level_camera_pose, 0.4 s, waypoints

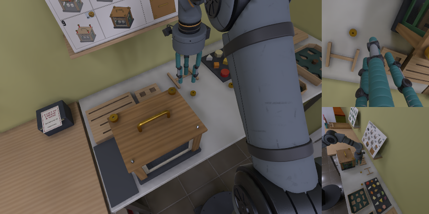R 58 487 465, 0 100 -2, 0 -2 -100, 40. Base. Camera 670, -7 82 56, 100 9 0
R514622366500600498500498400040 B500500500

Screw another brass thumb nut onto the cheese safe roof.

R524653380500600499547499412041
